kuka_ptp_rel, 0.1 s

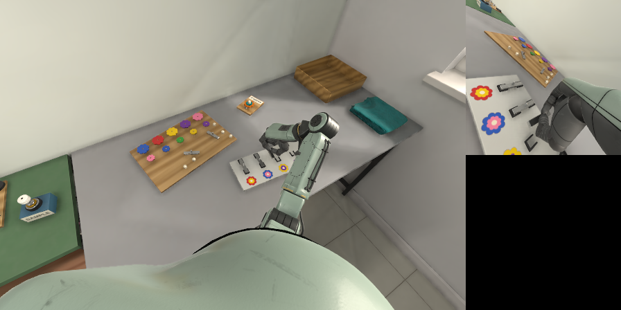R joints 5 28 90 43 -105 -64, 638 100 52, 2 9 -100, 23 97 9, 0, tips 22 45 128, 25 65 130, 8 54 76, -13 51 67. Torso joints 570. Base. Head 24 54. Camera 97 29 740, 54 24 -81, 41 -91 0

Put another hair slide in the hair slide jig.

PTP_REL {A1 0.44, A2 1.03, A3 -2.06, A4 0.19, A5 -0.38, A6 -1.98}
